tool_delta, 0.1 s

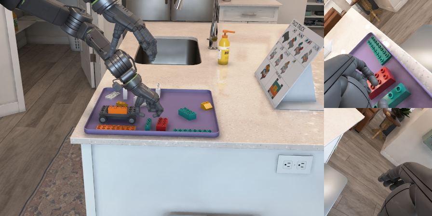R -68 249 892, 0 100 0, 99 0 -15, 81, tips 13 -10 103, 18 89 104, 3 90 105, -11 90 102, -24 88 86. L -37 546 1184, 1 100 0, -100 1 8, 13, tips 14 -21 91, 15 -58 91, 5 -36 62, -9 -34 55, -18 -33 50. Base. Camera 588, 0 40 92, 100 -1 0

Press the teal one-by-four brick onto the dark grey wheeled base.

R500500500 L499501515t500500499m500500500r500500500l500500500 B500500500
